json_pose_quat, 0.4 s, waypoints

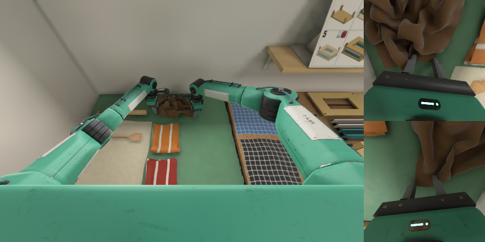R 686 -75 800, -2 5 -100, 97 23 -1, 44. L 719 170 797, -1 -5 -100, -100 10 0, 44. Base. Head 0 55. Camera 129 0 1506, 57 0 -82, 0 -100 0
{"right": {"position": [0.686, -0.075, 0.800], "rotation": [0.021, -0.621, -0.784, -0.013], "gripper": 0.044}, "left": {"position": [0.719, 0.170, 0.797], "rotation": [0.021, 0.672, -0.740, 0.016], "gripper": 0.044}, "base": [0.000, 0.000, 0.000], "head": [0.000, 0.961]}

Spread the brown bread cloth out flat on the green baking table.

{"right": {"position": [0.686, -0.074, 0.797], "rotation": [0.018, -0.625, -0.780, -0.016]}, "left": {"position": [0.720, 0.170, 0.796]}}
